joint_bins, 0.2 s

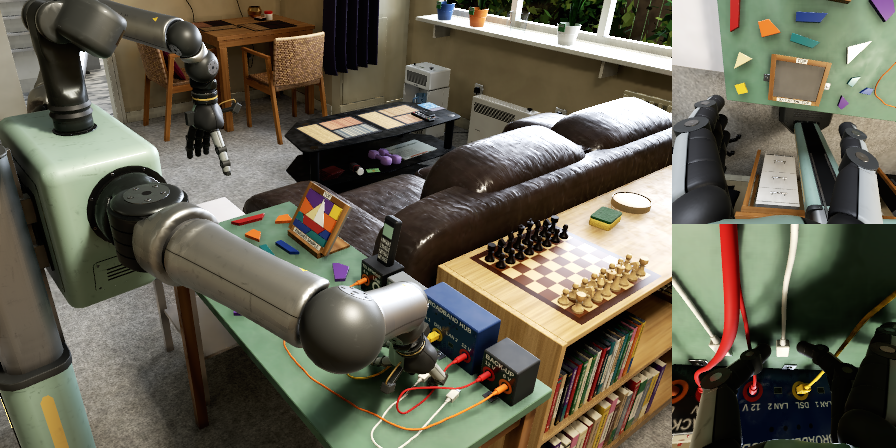R joints 91 81 -120 111 -34 -14 7, 508 -405 19, 44 14 -89, -26 96 2, 29, tips 0 -24 145, 23 101 131, 0 23 147, -23 101 131. L joints 148 47 -130 128 -74 33 -108, 414 254 300, 0 0 -100, 0 -100 0, 126, tips 0 76 145, 23 -74 147, 0 -74 147, -23 -74 147. Torso joints 688. Base. Camera -177 -974 857, 55 68 -49, 78 -63 0

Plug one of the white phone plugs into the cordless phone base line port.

127 128 128 127 129 128 127 60 128 128 128 128 128 128 128 128 128 128 128 128 128 128 128 128 128 128 128 255 128 128 128 128 128 128 128 128 128 128 128 128 128 128 128 128
